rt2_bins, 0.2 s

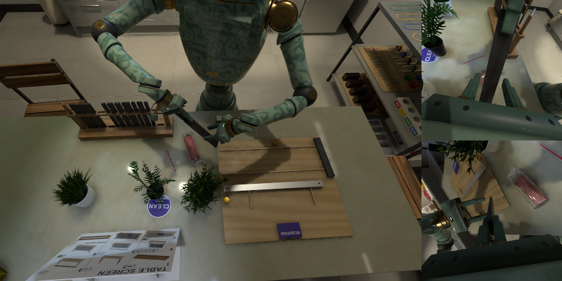R 452 3 271, -4 66 -75, 2 -75 -66, 9. L 450 91 211, 6 -73 -68, -100 -8 0, 47. Base. Camera 899 243 1013, -46 -14 -88, -34 94 2

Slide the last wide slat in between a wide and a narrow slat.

0 126 102 144 100 149 92 255 124 161 135 136 143 143 146 128 128 128
